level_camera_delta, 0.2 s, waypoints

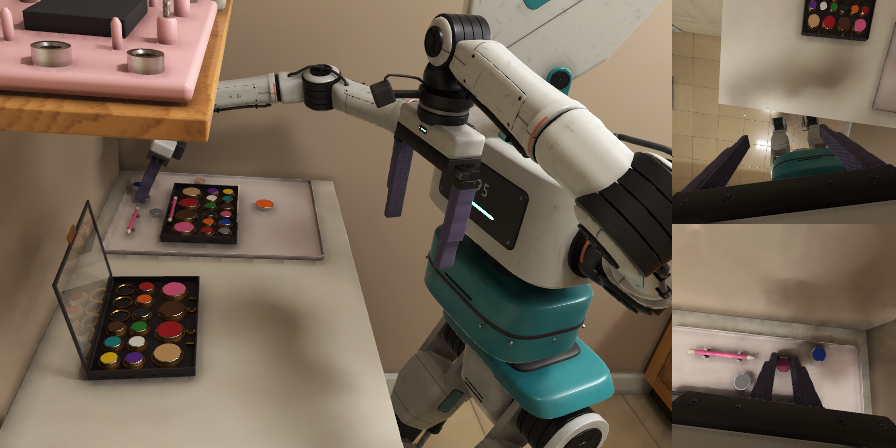R -384 658 1238, -39 92 -3, -8 0 100, 25. L 158 390 699, 0 100 0, -40 0 92, 128. Base. Camera 683, 6 49 87, 99 -11 0

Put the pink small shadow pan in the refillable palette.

R503474483500499500475 L500500500 B500500500
